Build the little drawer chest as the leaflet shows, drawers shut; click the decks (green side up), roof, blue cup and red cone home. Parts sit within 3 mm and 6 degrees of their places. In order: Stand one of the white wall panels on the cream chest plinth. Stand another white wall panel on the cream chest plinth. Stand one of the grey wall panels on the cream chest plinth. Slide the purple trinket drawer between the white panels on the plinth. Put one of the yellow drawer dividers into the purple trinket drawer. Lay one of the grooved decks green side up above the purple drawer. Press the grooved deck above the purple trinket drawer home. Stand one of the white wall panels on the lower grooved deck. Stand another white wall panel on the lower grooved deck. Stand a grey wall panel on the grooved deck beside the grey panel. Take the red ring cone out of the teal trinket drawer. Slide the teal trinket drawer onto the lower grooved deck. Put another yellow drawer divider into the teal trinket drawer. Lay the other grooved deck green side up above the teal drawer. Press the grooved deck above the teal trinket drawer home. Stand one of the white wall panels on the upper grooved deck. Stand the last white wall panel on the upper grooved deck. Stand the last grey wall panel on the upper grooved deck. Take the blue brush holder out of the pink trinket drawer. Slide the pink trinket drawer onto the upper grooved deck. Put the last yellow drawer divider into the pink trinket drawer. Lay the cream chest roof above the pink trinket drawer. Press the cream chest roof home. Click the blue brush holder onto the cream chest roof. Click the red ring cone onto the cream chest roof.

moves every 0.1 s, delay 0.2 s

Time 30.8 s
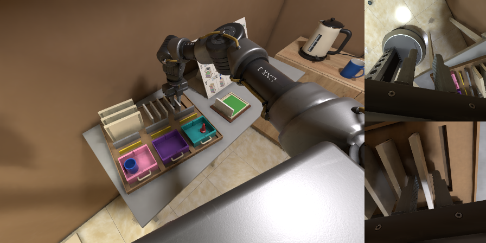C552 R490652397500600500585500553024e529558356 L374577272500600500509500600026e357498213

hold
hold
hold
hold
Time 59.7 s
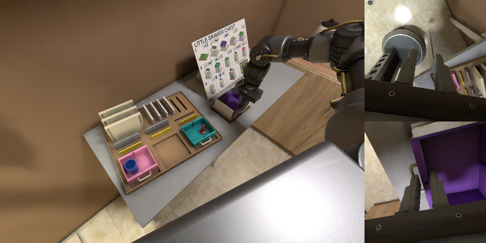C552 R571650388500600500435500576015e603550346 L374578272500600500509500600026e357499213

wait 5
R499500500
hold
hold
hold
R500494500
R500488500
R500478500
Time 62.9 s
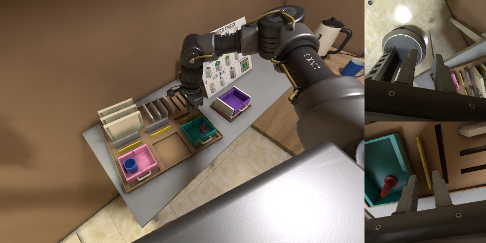C552 R507644374500600499448501585022e560549359 L374576272500600500509500600026e357498213

hold
R500505500501499500500
R500511501
R500518500
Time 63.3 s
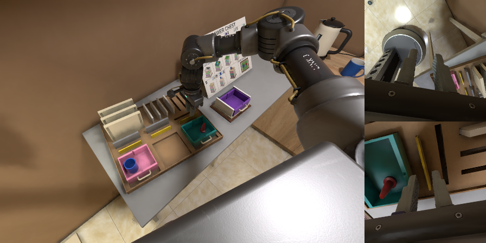C552 R507645374500600500447500585022e560550359 L374576272500600500509500600026e358498213

R500522500
R500520500
R501515500
R500508500
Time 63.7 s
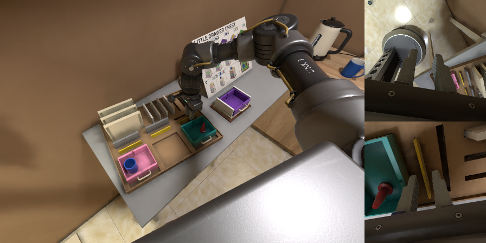C552 R507651374500600500447500585022e559554359 L374576272500600500509500600026e358498213

hold
hold
R500499500501500500478
hold
R500500500500500500500
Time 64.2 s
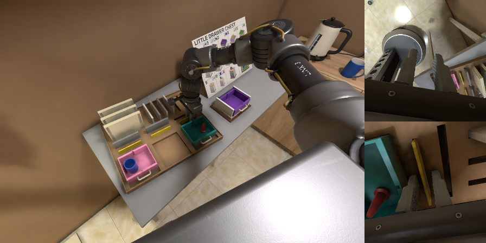C552 R507654374500600500447500585022e558556359 L374576272500600500509500600026e357498213

hold
R500500500
hold
hold
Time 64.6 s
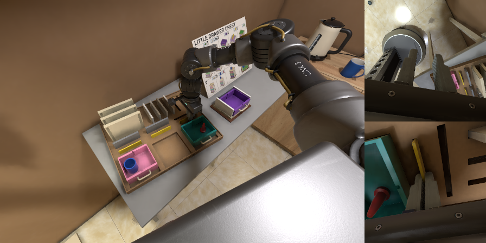C552 R507654374500600500447500585003e558556359 L374576272500600500509500600026e357498213

R500494500
R500487500e501487500
R501477501500501500500e503481500
R503471501500502500500e507481501
R509474503500507500500e513487499
R515480505500512500500e517489499
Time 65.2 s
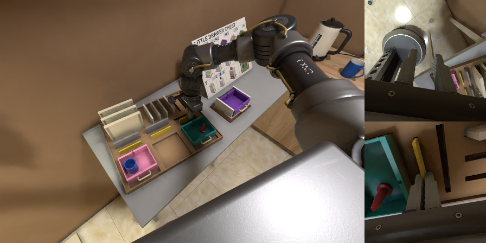C552 R507651375500600501447500585003e559553359 L374577272500600500509500600026e357498213

R522484508500516500500
R526483509500518500500e522486497
R528482510499520500500e521482496
R527482510499521500500e522483495
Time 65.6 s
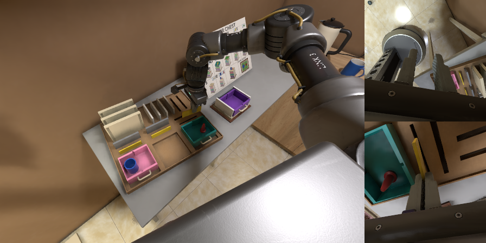C552 R512641376500600501459499591003e565548359 L374577272500600500509500600026e357498213

R527483510500521500500
R527482510500521499500e520488495
R528484510500521499500e519483494
R528487511500521500500
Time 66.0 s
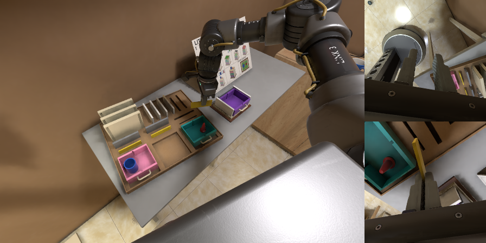C552 R523634380500600500486500599003e574541357 L374576272500600500509500600026e358498213

R529491510500521500500
R529492511500521500500
R530496511500521500500
R530498511500520500500
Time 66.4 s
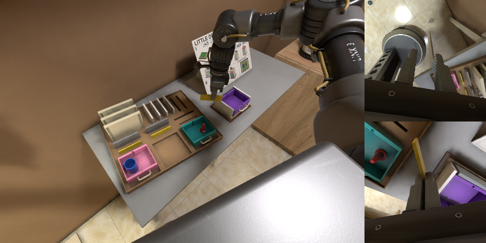C552 R535629385500600500519500598003e584538354 L374576272500600500509500600026e357498213

R531501511500520500500
R531503511500521500500
R531505511500521500500
R531506511500520499500e513504495
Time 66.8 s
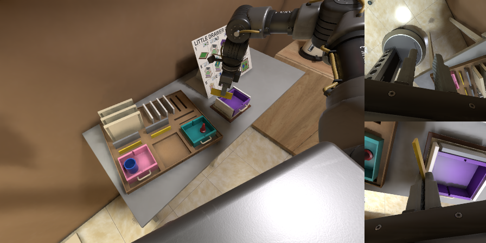C552 R546628389500600500542500591003e590539352 L374576272500600500509500600026e357498213

R530506511500520499500e510503496
R528506511500518500500e509502496
R520512508500514500500
R514517505500509500500
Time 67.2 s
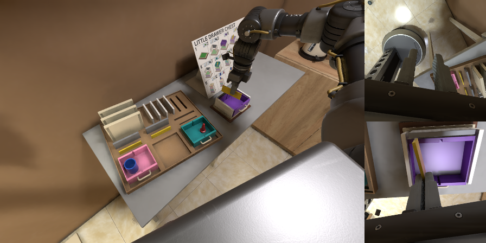C552 R558631393501600500566500575003e595541350 L374577272500600500509500600026e357498213

R507519502
R503517501501502500500
R500510500
R499504500500500500500
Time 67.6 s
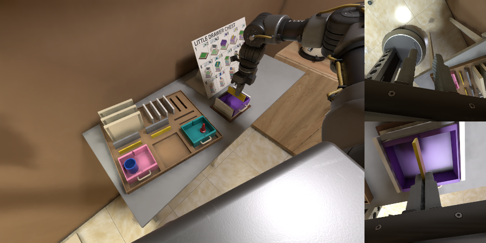C552 R564636395500600499576500565003e596544350 L374577272500600500509500600026e357498213

hold
hold
hold
R500501499
